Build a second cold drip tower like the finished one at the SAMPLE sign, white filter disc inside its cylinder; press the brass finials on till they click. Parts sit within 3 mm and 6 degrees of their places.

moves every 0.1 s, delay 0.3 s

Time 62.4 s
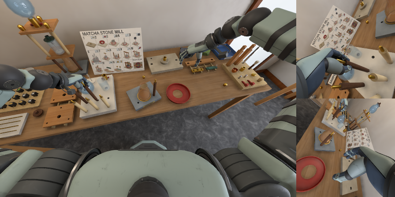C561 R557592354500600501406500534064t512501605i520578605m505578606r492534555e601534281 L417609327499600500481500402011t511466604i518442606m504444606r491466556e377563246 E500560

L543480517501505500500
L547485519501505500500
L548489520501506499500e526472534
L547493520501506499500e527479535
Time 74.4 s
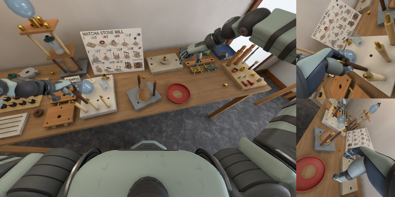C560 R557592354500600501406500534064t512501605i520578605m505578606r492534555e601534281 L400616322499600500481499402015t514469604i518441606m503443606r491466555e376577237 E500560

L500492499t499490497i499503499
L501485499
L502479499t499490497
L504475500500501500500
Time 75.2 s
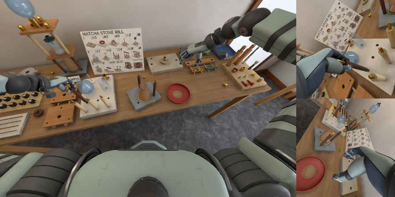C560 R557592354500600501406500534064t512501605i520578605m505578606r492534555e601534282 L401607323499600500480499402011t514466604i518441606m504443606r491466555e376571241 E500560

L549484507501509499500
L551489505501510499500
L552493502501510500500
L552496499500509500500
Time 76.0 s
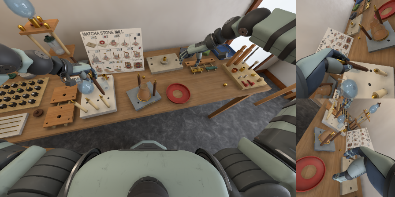C561 R556592354500600501406500534064t512501605i520578605m505578606r492534555e601534281 L436595328499600501457500410011t514466604i518441606m504443606r491466555e382550255 E500560

L551508494501507499500e524484529
L549510494501507500500e527485530
L547514494500507500500
L542517494500506499500
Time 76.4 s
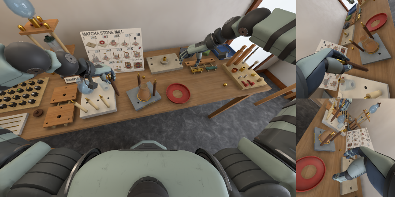C561 R556592354500600501406500534064t512501605i520578605m505578606r492534555e601534281 L459597326500600501446501416011t514466604i518441606m504443606r491466555e389541266 E500560

L531520496501505499500
L520521497501504500500
L509518498500503500500
L502513498
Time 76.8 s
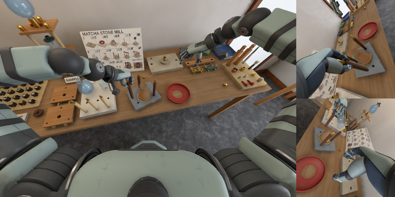C561 R556592354500600501406500534064t512501605i520578605m505578606r492534555e600534281 L479603324501600501438502422011t514466604i518441606m504443606r491466555e401536278 E500560

L499507499
hold
hold
hold
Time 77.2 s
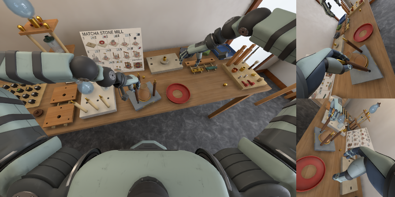C561 R556592354500600501406500534064t512501605i520578605m505578606r492534555e600534281 L484611323501600502434502425011t514466604i518441606m504443606r491466555e406537284 E500560

hold
L499499499
L498499499
hold
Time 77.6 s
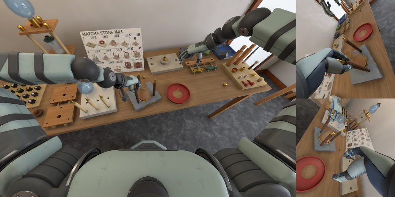C561 R556592354500600501406500534064t512501605i520578605m505578606r492534555e601534281 L484612323501600502434502425011t514466604i518441606m504443606r491466555e406538284 E500560

hold
hold
hold
hold
hold
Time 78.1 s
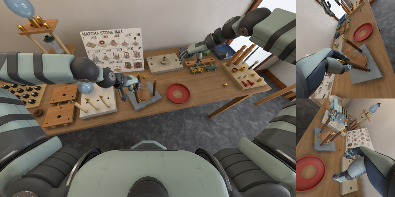C561 R556592354500600501406500534064t512501605i520578605m505578606r492534555e601534281 L484612323501600502434502425011t514466604i518441606m504443606r491466555e405538284 E500560

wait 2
L501502498501500501500
L502505497
L501507497
L500507498
L499506499
L499506499
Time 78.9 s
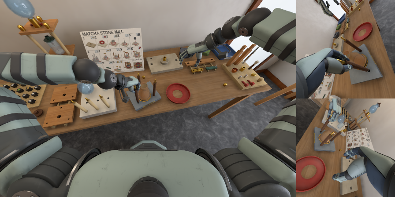C561 R556592354500600501406500534064t512501605i520578605m505578606r492534555e600534281 L484614323500600502434502425011t514466604i518441606m504443606r491466555e406538285 E500560

hold
hold
hold
L500502499
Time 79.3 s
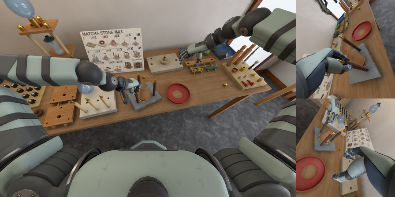C561 R556592354500600501406500534064t512501605i520578605m505578606r492534555e601534281 L484616323500600502434502425011t514466604i518441606m504443606r491466555e406539286 E500560

L500506499
L500507499
L500506499
hold
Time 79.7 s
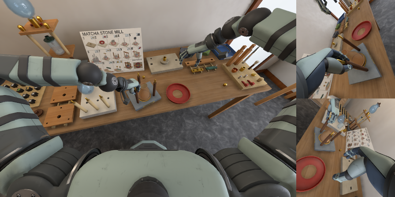C561 R556592354500600501406500534064t512501605i520578605m505578606r492534555e601534281 L484617323500600503434502425011t514466604i518441606m504443606r491466555e406540287 E500560

hold
hold
hold
hold
Lt499499499i500502499m500502499
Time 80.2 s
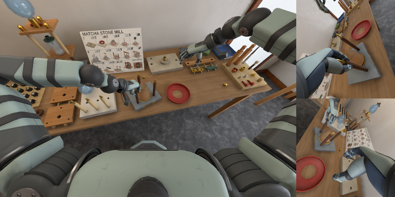C561 R556592354500600501406500534064t512501605i520578605m505578606r492534555e601534281 L485619323500600503434502425011t514465604i518441606m503443606r491466555e407541287 E500560

L499499499t500501500i500501500m500501500
Li500499500m500499500
hold
Lt500500499i500498500m500498500
L500498499t500501500
L500493499t500506500i499495500m500495500
L500486499t499513500i501493499m501493499e499496497
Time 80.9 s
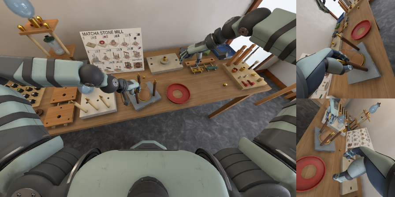C561 R556592354500600501406500534064t512501605i520578605m505578606r492534555e601534281 L484619323500600502434502425014t514467605i518440606m503442606r491466555e407541287 E500560

L500478498t499517500i501491499m501490499e499492494
L500473498t499515500i502493499m501492499e499488491
L500472499i501497500m501496500e499487490
L501473499i501501500m501500500e501488491
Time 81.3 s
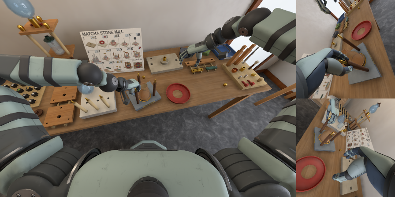C561 R556592354500600501406500534064t512501605i520578605m505578606r492534555e601534281 L484616323500600502434502425023t514472604i518435606m503437606r491466555e406540286 E500560

L507475499m501502500e507487496
L514477498i501503500m500503500e513486500
L517476498i500503500m500503500
L515476499i500503500r500500501
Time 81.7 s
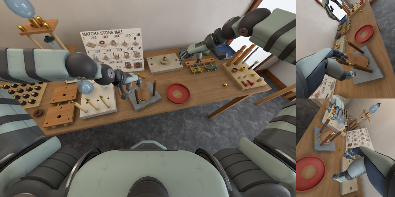C561 R556592354500600501406500534064t512501605i520578605m505578606r492534555e601534281 L485604323500600503434502425044t513487604i519430605m505431605r491466555e407533282 E500560

L504479500i500503500
L491486500
L484497499501500500500i500501500
L482508499
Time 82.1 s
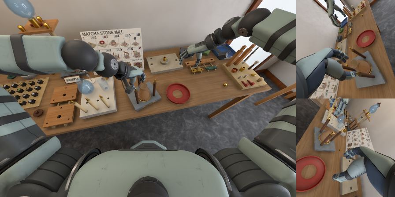C561 R556593354500600501406500534064t512501605i520578605m505578606r492534555e600534281 L491595323500600503434502425041t513487604i520433605m505434605r491466555e411528281 E500560

L487513499
L494512499
L499507498
L500502498
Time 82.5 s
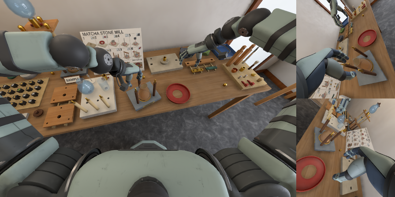C561 R556593354500600501406500533064t512501605i520578605m505578606r492534555e601534281 L486593323500600503434502425040t513487604i520434605m505434605r491466556e407529278 E500560

hold
hold
hold
B500504500
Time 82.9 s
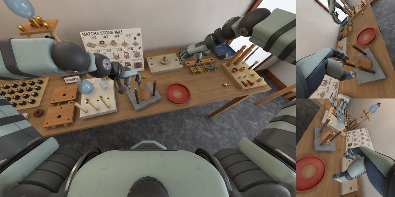C561 R556593354500600501406500534064t512501605i520578605m505578606r492534555e600534281 L485597323500600503434502425040t513487604i520434605m505434605r491466556e406531278 E500560

B501510500
B502518500
B502525500
B503532500
B503539500
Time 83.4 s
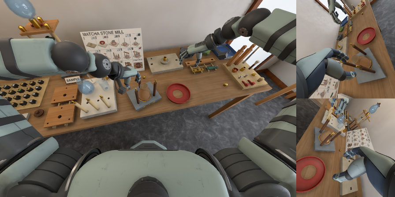C560 R556593354500600501406499534064t512501605i520578605m505578606r492534555e598534282 L484597323499600503434502425040t513487604i520434605m505434605r491466556e403531279 E500560

B504545500
B504550499
B505555499
B505560500
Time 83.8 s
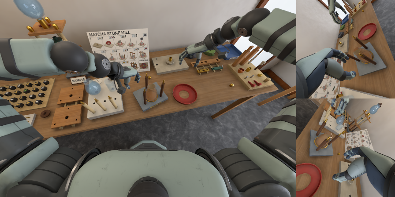C561 R556593354500600501406500533064t512501605i520578605m505578606r492534555e600534281 L484597323500600503434502425040t513487604i520434605m505434605r491466556e405531278 E500560

B506564500
B506567500
B506569500
B506571500
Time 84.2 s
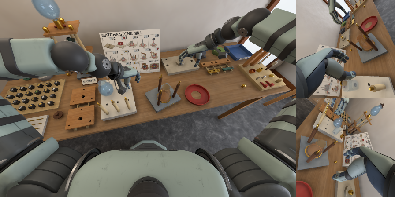C561 R556593354500600501406500533064t512501605i520578605m505578606r492534555e596534282 L484597323500600503434502425040t513487604i520434605m505434605r491466556e402531279 E500560

B507572500
B507572500
B506572500
B506571499
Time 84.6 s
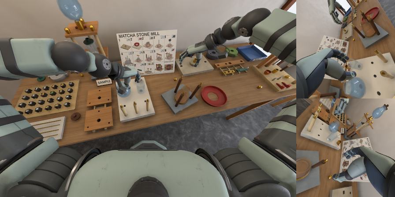C561 R556593354500600501406500534064t512501605i520578605m505578606r492534555e600534281 L484597323500600503434502425040t513487604i520434605m505434605r491466556e406531279 E500560

B506569499
B506565500
B505562500
B505558500
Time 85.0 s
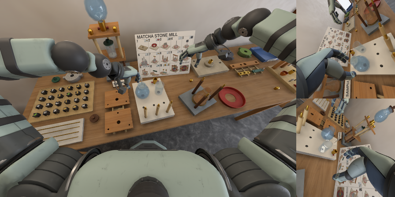C561 R556593354500600501406500534064t512501605i520578605m505578606r492534555e601534281 L485597323500600503434502425040t513487604i520434605m505434605r491466556e406531278 E500560

B505553500
B505548500
B504542500
B503536500
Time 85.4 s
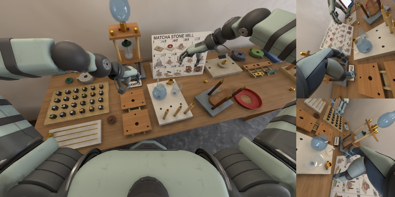C561 R557593354500600501406500534064t512501605i520578605m505578606r492534555e598534281 L485597323500600503434502425040t513487604i520434605m505434605r491466556e403531279 E500560

B502529500
B502522500
B501515500
B501507500
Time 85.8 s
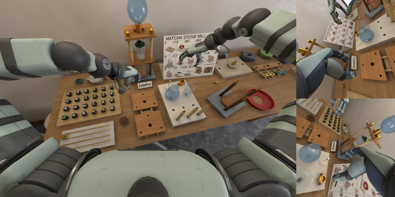C561 R557593354500600501406500534064t512501605i520578605m505578606r492534555e601534281 L485597323500600503434502425040t513487604i520434605m505434605r491466556e407531278 E500560

hold
hold
hold
hold
